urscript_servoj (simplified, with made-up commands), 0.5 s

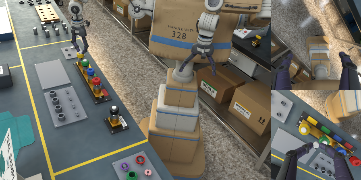R joints 17 142 -54 125 -40 26 38, 136 -567 144, 0 0 -100, 40 92 0, 14, tips 0 -15 146, 0 16 147. L joints 121 -2 -89 105 -81 29 -70, 282 32 192, 0 0 -100, 0 -100 0, 126, tips 0 75 146, 0 -74 147. Torso joints 501. Base. Camera 1257 -131 828, -77 -9 -63, -15 99 4
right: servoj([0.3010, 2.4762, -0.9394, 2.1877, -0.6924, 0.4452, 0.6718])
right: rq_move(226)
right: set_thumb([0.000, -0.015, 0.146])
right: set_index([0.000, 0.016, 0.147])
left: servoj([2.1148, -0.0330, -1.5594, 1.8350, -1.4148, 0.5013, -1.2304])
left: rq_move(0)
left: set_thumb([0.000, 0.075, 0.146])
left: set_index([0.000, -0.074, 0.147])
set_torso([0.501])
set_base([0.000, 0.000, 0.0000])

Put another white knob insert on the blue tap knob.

right: servoj([0.1055, 2.2682, -0.3703, 2.2450, -0.9247, 0.3856, 1.0546])
right: rq_move(255)
right: set_thumb([0.000, -0.008, 0.144])
right: set_index([0.000, 0.007, 0.144])
left: servoj([2.1151, -0.0316, -1.5578, 1.8376, -1.4148, 0.5014, -1.2285])
set_base([0.000, 0.000, -0.0002])
